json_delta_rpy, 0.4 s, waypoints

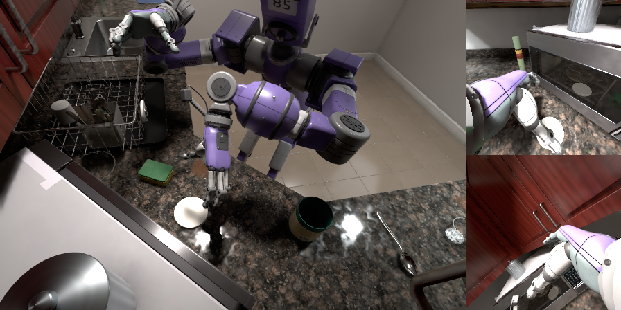R 501 -162 411, 63 75 -18, 77 -59 23, 96, tips 15 -12 123, 21 106 124, 4 106 125, -13 107 122. L 603 38 186, 44 -28 -85, -50 -86 3, 96, tips 15 25 115, 21 -121 114, 4 -122 114, -12 -121 112. Camera 826 252 667, -55 -30 -78, -55 83 7

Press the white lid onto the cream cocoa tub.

{"right": {"position": {"x": -0.1, "y": 0.0, "z": -0.9}}, "left": {"position": {"x": 12.1, "y": -24.1, "z": -82.6}, "rotation": {"roll": 9.9, "pitch": 10.8, "yaw": -3.7}, "thumb": {"thumb_x": 0.1, "thumb_y": -4.3, "thumb_z": 2.2}, "index": {"index_x": 0.0, "index_y": 3.7, "index_z": 2.1}, "middle": {"middle_x": 0.0, "middle_y": 2.3, "middle_z": 2.2}, "ring": {"ring_x": 0.0, "ring_y": 1.8, "ring_z": 1.6}}}
